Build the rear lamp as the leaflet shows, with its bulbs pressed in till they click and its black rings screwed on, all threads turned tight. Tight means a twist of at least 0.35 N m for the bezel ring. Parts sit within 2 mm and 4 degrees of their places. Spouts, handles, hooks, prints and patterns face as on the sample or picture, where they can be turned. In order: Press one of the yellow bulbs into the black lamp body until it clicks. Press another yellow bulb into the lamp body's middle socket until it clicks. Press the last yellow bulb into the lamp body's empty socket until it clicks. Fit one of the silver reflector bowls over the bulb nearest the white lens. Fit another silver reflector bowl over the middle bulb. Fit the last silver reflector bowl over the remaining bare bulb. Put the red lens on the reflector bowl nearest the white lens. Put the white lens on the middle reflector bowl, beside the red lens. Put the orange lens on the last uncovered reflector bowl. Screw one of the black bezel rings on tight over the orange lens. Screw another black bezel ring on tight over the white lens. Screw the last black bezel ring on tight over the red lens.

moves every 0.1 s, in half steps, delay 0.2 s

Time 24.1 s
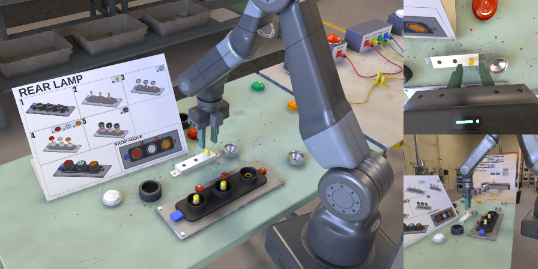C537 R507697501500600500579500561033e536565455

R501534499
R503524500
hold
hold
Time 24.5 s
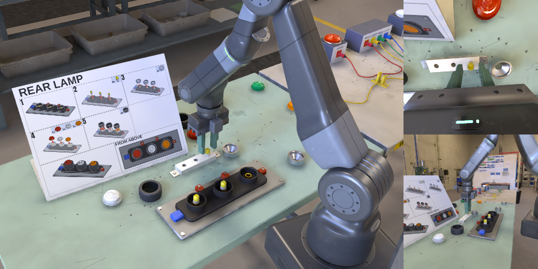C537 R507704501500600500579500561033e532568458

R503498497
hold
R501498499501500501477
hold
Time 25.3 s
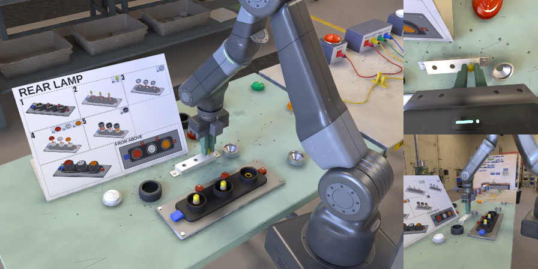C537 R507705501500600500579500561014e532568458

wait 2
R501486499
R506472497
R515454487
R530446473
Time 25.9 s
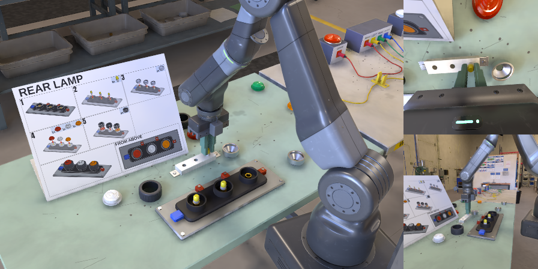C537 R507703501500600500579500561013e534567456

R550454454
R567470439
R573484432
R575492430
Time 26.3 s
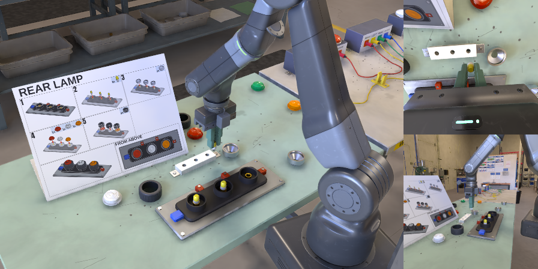C537 R514694494500600500579500561013e544558447

R571498435
R563502441
R545510457
R526514475
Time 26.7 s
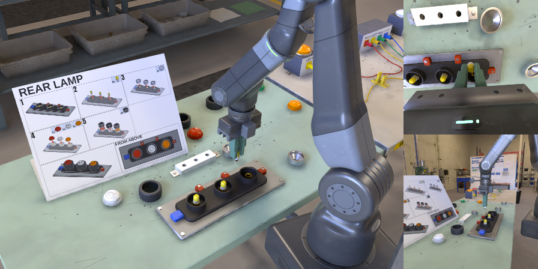C537 R530692479500600500579500561013e554553439

R512510490
hold
hold
hold
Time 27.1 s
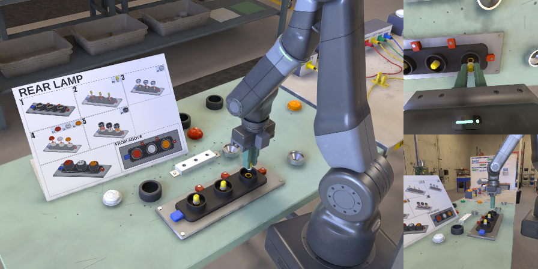C537 R535695475500600500579500561013e554553438

hold
hold
R499500501
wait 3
R501512499
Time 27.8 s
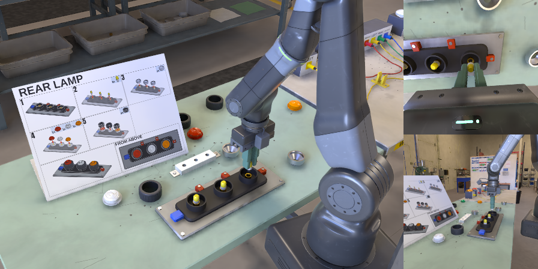C537 R534695475500600500579500561013e553553438

R501524499
R501526499
R501522499
R501520499
R503520500
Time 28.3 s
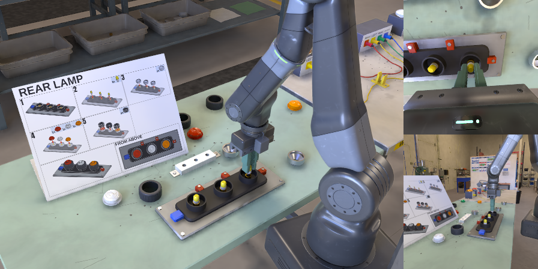C537 R534699475500600500579500561013e548556442

R503522500
R503528500
hold
hold
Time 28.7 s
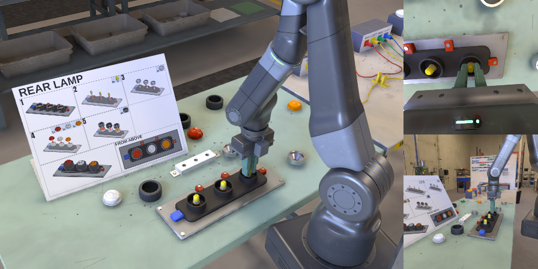C537 R534701475499600500579500561013e547556444

R503520500
R503512500
R503504500
R503496500
R503494500
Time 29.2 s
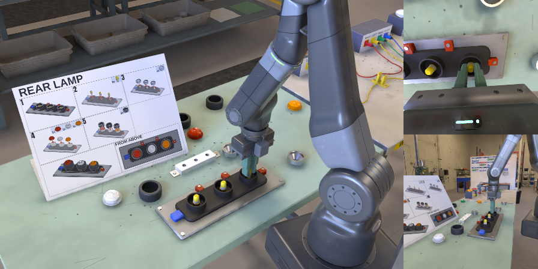C537 R534701475500600500579500561013e548556443

hold
hold
R503494500501500499513
hold
hold
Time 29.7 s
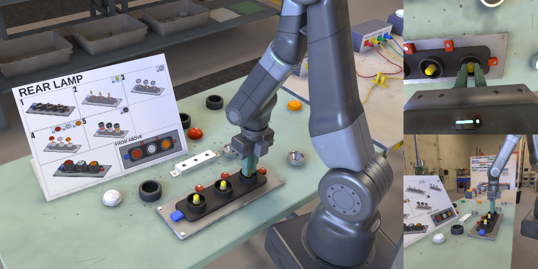C537 R534701475500600500579500561013e548556443

hold
hold
hold
hold
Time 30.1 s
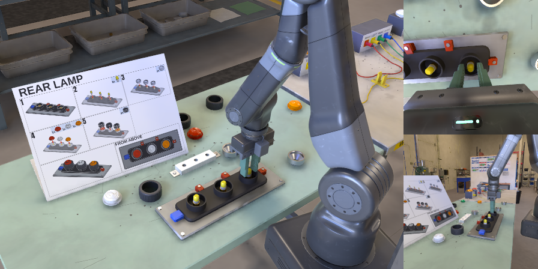C537 R535700475500600501579500561026e548556443

hold
R500488500
R499476501
R495466514
R492466533500498500540
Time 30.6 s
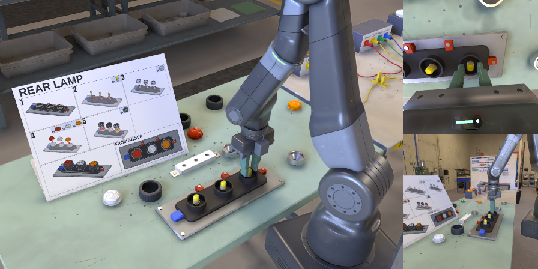C537 R534698475500600501579499561026e550554441

R483478560500498500540
R475496580500498500540
R471512590500498500540
R473520589500498500533
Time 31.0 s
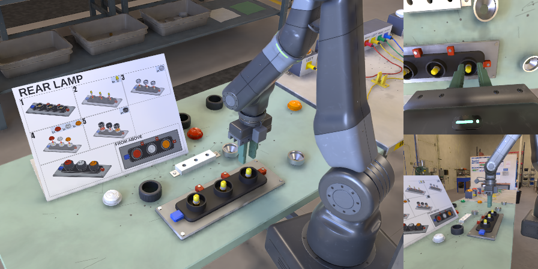C537 R532693484500600501579499562026e552555444

R477524582
R479528570
R487526547500498500500
R494522524
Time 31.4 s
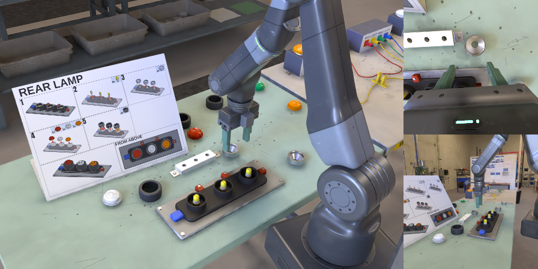C537 R526697503500600500578500563066e545562457

R498512509
hold
hold
hold
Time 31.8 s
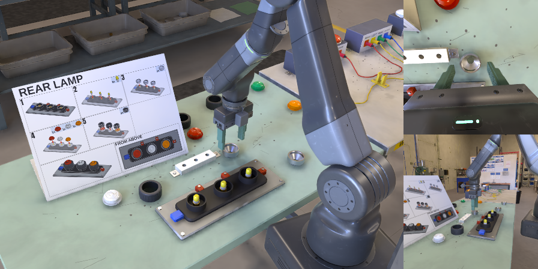C537 R524702508500600500577500563068e542565461

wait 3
R503498497
hold
R503496497
hold
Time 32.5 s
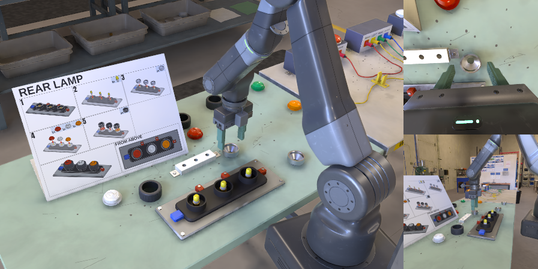C537 R524701508500600500577500563068e542565461

hold
R501500499
R501502499
R501516499
R501530499
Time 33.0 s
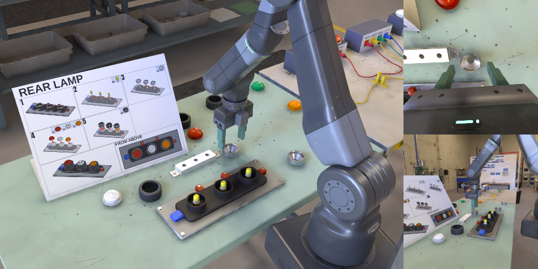C537 R524701507500600500577500563068e542565461

R500536500
R501530499
R501518499
hold
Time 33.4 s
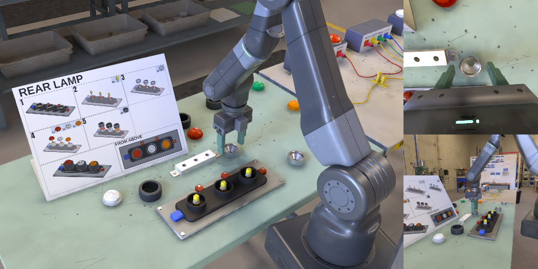C537 R524708508500600500577500563068e539569465

hold
hold
R501498499501500501477
hold
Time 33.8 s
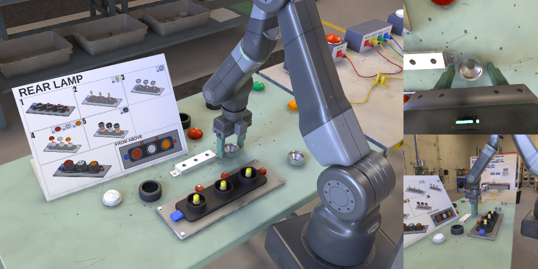C537 R524709507500600500577500563068e538569466

hold
hold
hold
hold
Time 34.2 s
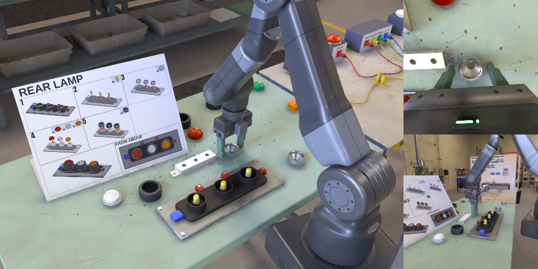C537 R524709507500600501577500563050e539569465

hold
R501500499500500500493
R501500499500500500504
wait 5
R501484499
R501466496
R493442480
R485428460
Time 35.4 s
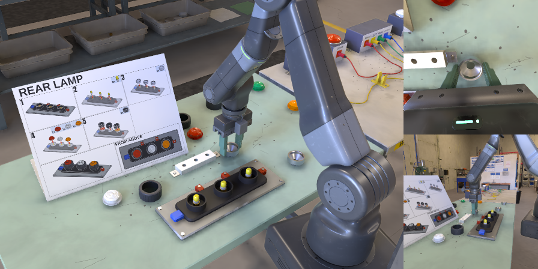C537 R524706507500600501577500563050e540567463

R473436435
R465458414
R460476404
R459486400
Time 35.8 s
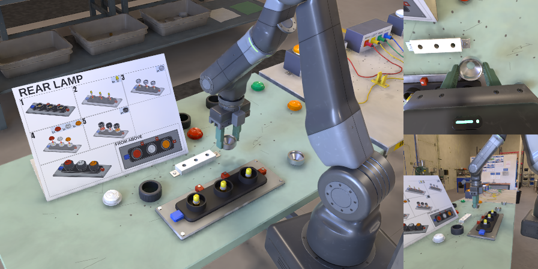C537 R519693495500600501577499563050e545559449

R459490397
R459492397
R460492398
R459492400
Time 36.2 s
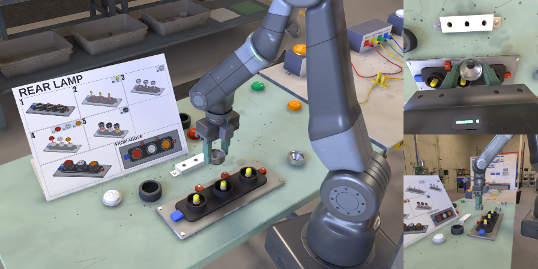C537 R510691473500600501577499563050e545555435

R459498403
R464508412
R475516439
R487522467
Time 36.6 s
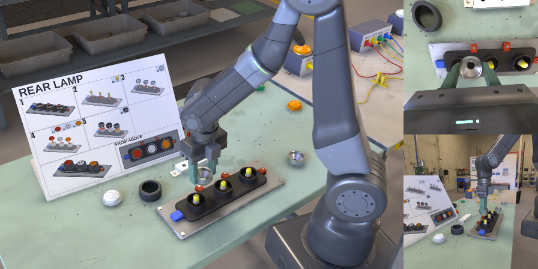C537 R501691453500600501577499563050e543554425

R495516487
hold
hold
hold
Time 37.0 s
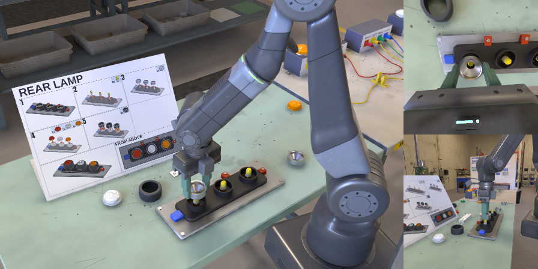C537 R499694448500600500577500563050e540556424

hold
R501500501
R503500503
hold
R501500501
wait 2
R503510500
R503520500
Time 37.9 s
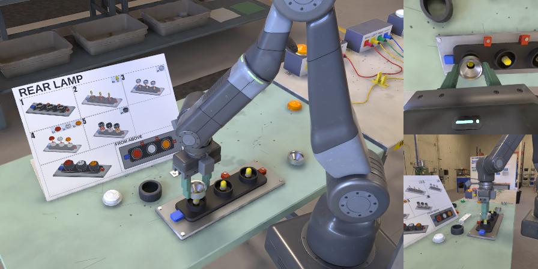C537 R499694449500600500577500563050e540556424

R503526500
R503524500
R503520500
R500516500
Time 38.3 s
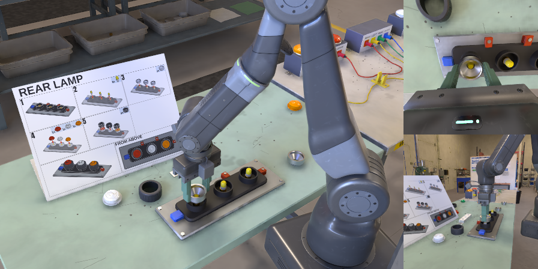C537 R499698448500600500577500563050e535558425

hold
hold
R501502501500500500514
hold
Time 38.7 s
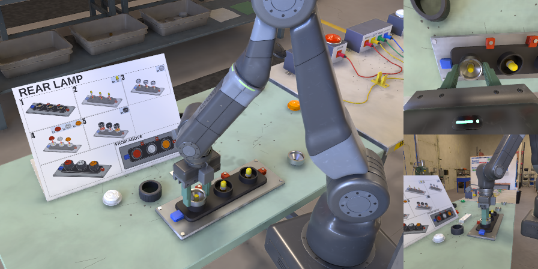C537 R499701448500600500577500563050e533559425

hold
hold
R503502500
hold
hold
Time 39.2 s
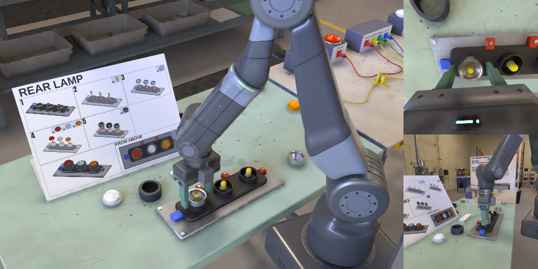C537 R499701448500600500577500563064e532559425

hold
R500484500
R503466503
R519452512
R539448525500500500504
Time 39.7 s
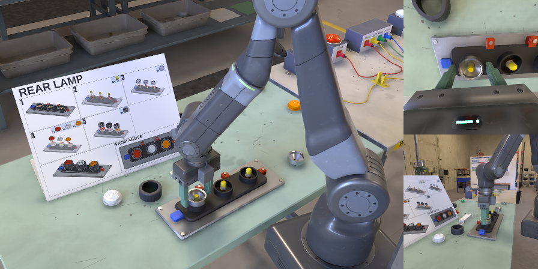C537 R499698449500600501577500563064e536558425

R564464542
R583484557
R591500564
R592506565
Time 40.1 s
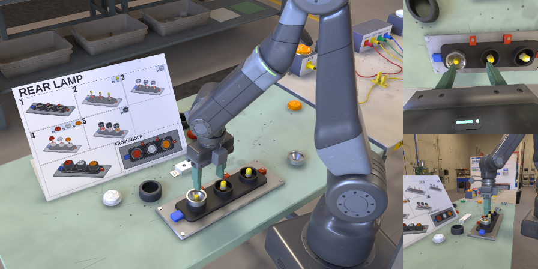C537 R511690457500600500577500563068e549553427

R592510565
R593510564
R593508564
R592508565
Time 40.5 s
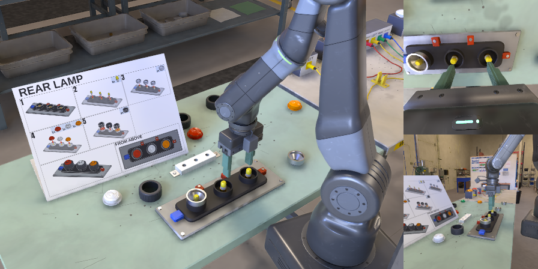C537 R531692471500600500577500563068e555552434

R592510565
R592510565
R593510564
R591512564
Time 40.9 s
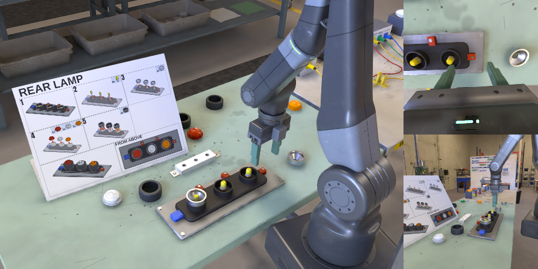C537 R550694484500600500577500563068e561553444

R588518561
R579524556
R556528540
R529526521
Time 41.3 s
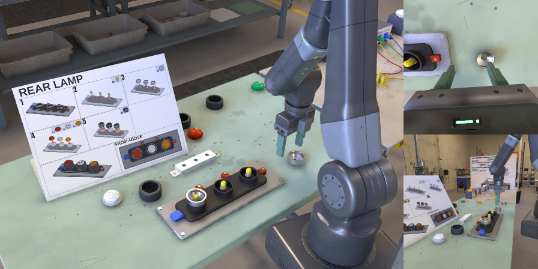C537 R569697497499600500577500563068e566556456

R512516508
hold
hold
R500500497
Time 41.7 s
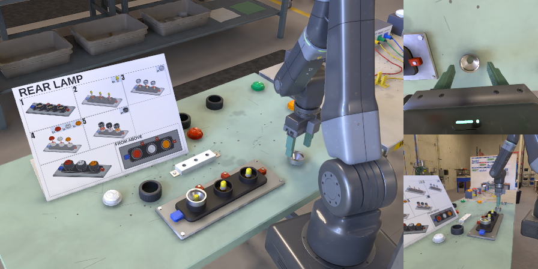C537 R573701500500600500577500563068e567558462

R500504497
R497516497
R497530497
R497536497
R500532497
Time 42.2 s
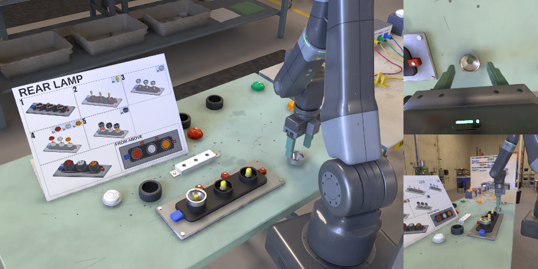C537 R572704500500600501577500563068e566560465

R500518497
R501506499
R500500500500500500500
hold
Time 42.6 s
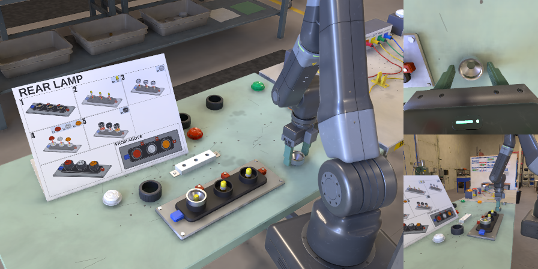C537 R572709500500600500577500563068e564563470

R500498497500500500478
hold
hold
R500500500
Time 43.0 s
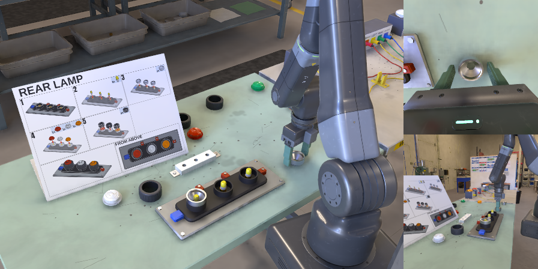C537 R572709500500600500577500563068e564563470

hold
R500500500500500500493
hold
hold
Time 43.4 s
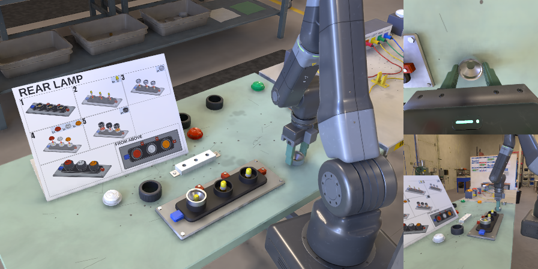C537 R572709500500600500577500563050e564563470

R501484499
R498464496
R482440484
R462428471
R437438456
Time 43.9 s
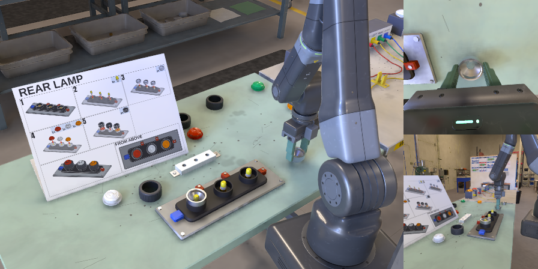C537 R571702499500600500577500563050e566559462

R418460444
R409478436
R408488435
R408492435
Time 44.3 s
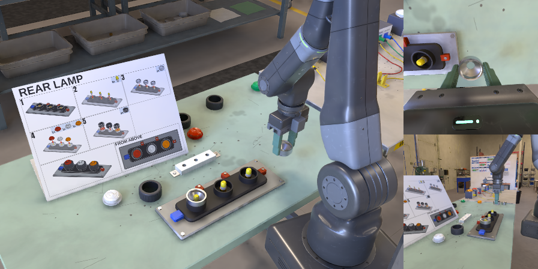C537 R555692488501600501577499563050e563552444

R407492436
R405492435
R405494435
R409500436
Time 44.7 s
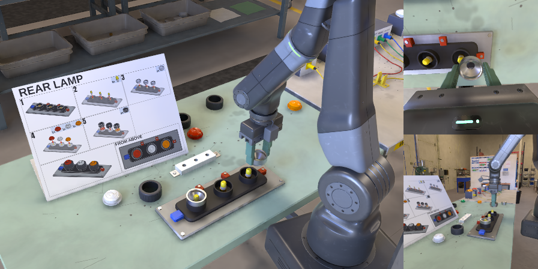C537 R535690474501600501577499563050e558551435

R417506443
R442516460
R468522479
R488518492
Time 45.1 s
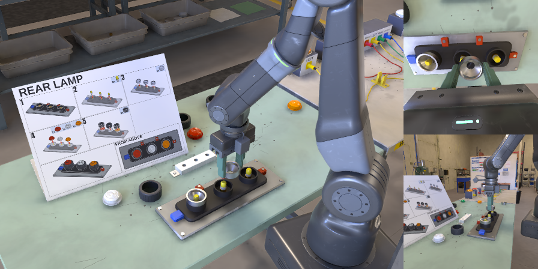C537 R518692462501600501577499563050e550553430

hold
hold
hold
R503510500
R506520500
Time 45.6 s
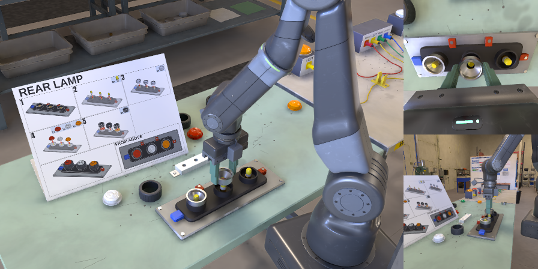C537 R516694461500600500577500563050e547554431

R503526500
R503524500
R500520500
R503516500
